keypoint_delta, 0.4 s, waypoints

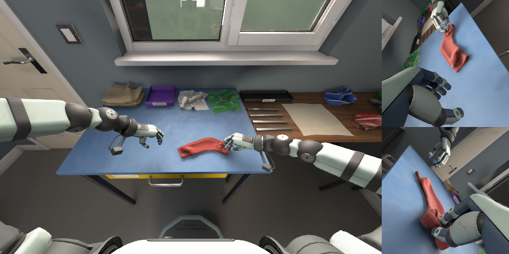R 161 486 304, -44 88 19, -80 -48 37, 3, tips 13 28 104, 17 43 106, 3 44 105, -11 38 102. L -154 438 291, 0 100 1, -91 1 -43, 36, tips 13 -15 104, 18 -64 105, 3 -63 105, -11 -64 102. Base. Head 0 49. Camera 1327, 0 75 66, 100 0 0

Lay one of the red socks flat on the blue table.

R503491509523510486528519483t501516495i500489496m501495498r500500500 L500500500504501503496501499t500500500i500500500m500500500r500500500 B500500500
